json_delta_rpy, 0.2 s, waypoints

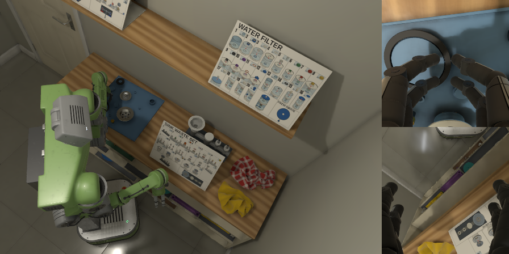R 362 -140 201, 1 0 -100, 0 100 0, 126, tips 18 -74 147, 18 74 147, -18 74 147, -18 -74 147. L 114 586 43, 0 0 -100, 75 66 0, 15, tips 19 15 147, 18 -16 147, -18 -16 146, -18 16 147. Base. Camera 274 -549 1775, 19 43 -88, 97 -20 12

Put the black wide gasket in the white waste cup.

{"right": {"position": {"x": 0.0, "y": 0.1, "z": 0.0}, "index": {"index_x": 0.0, "index_y": -0.1, "index_z": 0.0}, "middle": {"middle_x": 0.0, "middle_y": -0.1, "middle_z": 0.0}}, "left": {"position": {"x": 1.6, "y": -0.1, "z": -9.8}, "rotation": {"roll": 0.1, "pitch": 0.0, "yaw": 0.0}, "grip": 0.06, "thumb": {"thumb_x": 0.0, "thumb_y": -5.0, "thumb_z": 0.0}, "index": {"index_x": 0.0, "index_y": 5.0, "index_z": 0.0}, "middle": {"middle_x": 0.0, "middle_y": 4.0, "middle_z": 0.0}, "ring": {"ring_x": 0.0, "ring_y": -6.0, "ring_z": 0.0}}, "base": {"forward": -0.1, "left": 0.1, "turn_left": 0.0}}
